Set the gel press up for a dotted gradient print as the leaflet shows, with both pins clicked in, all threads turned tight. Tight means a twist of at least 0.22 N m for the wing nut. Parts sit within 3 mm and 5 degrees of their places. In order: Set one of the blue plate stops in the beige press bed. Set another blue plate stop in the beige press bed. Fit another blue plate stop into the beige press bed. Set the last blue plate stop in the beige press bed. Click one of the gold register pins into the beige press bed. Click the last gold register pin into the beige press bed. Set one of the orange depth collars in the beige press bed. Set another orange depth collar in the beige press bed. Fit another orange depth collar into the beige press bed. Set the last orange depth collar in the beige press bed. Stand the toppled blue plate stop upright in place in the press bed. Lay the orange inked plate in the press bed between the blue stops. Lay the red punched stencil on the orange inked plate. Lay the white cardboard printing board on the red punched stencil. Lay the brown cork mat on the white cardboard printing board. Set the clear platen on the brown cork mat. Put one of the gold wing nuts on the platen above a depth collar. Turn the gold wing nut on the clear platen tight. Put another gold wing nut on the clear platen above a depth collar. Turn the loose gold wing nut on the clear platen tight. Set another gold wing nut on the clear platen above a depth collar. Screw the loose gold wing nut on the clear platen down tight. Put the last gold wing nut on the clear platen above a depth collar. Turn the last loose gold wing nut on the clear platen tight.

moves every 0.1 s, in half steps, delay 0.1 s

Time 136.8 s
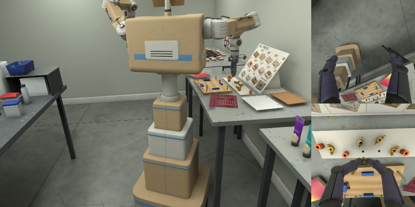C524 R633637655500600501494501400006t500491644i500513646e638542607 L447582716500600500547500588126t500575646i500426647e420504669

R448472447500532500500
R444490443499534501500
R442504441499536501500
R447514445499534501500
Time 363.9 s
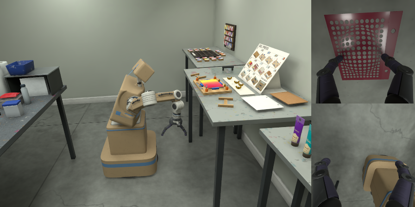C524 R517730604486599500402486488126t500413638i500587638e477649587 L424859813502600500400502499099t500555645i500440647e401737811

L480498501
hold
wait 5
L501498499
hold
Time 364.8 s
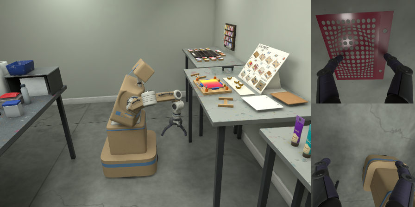C524 R517730604486599500402486488126t500413638i500587638e477649587 L420859813502600500400502499105t500561646i500440647e399736810

hold
hold
L500504500
L500508500
L500510500
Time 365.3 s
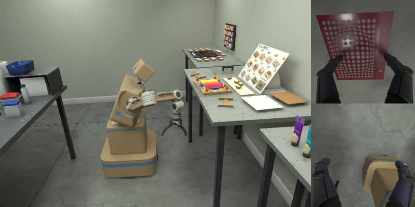C524 R517730604486599500402486488126t500413638i500587638e477649587 L420859813502600500400502499105t500561646i500440647e399736810

L500508500
L500504500
hold
hold
Lt500499500
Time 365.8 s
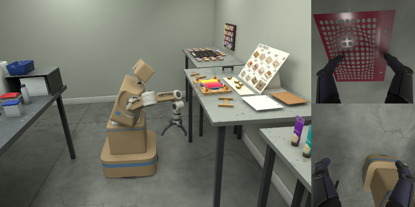C524 R517730604486599500402486488126t500413638i500587638e477649587 L420861813502600500400502499105t500561646i500440647e400737810

hold
hold
Lt500499501i500501500
hold
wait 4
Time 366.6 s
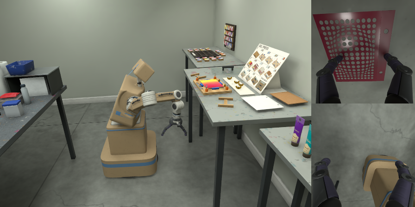C524 R517730604486599500402486488126t500413638i500587638e477649587 L420861813501600500400501499105t500561646i500439646e400737810

L514504499
L537502499t500498500i500502500
L558502499i500501501
L569502502500500500500
L572502501t500497501
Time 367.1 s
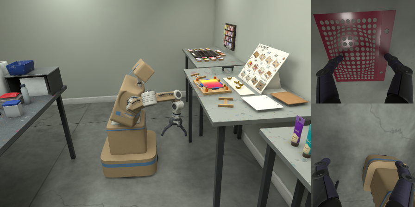C524 R517730604486599500402486488126t500413638i500587638e477649587 L426861813502600500400502499105t500562646i500440646e402739810

L571502500t500497501
L571502500
L572502501
L572500501
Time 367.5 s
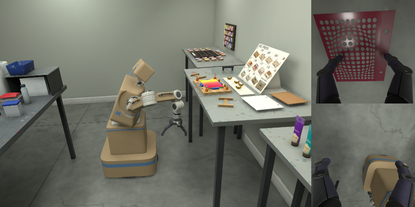C524 R517730604486599500402486488126t500413638i500587638e477649587 L440861813502600500400502499105t500561646i500440647e408742811

L571500500t500496501
L571502500
L568502500
L571502500
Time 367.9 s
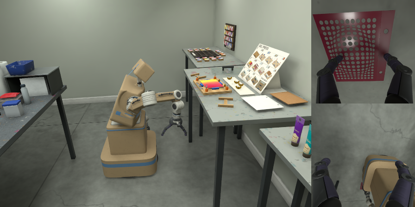C524 R517730604486599500402486488126t500413638i500587638e477649587 L454861813501600500400501499105t500561646i500439647e416746812

L571500500499502501500
L569500502t500496500i500502500
L569502502
L568502500t500497500
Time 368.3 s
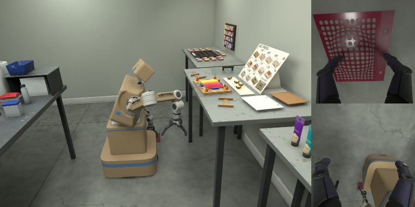C524 R517730604486599500402486488126t500413638i500587638e477649587 L468861813501600500400501500105t500560646i500439647e426750812

L571500500i500503501
L565500500501500501500
L559500500i500504501
L541500500
